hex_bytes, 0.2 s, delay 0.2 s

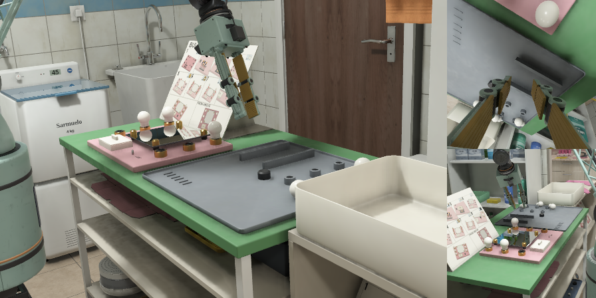R 37 298 1414, 24 89 -39, 62 17 77, 46. Base. Camera 430, -2 27 96, 100 7 0

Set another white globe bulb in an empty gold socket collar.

75E7AF85984C76548EBD3800800800
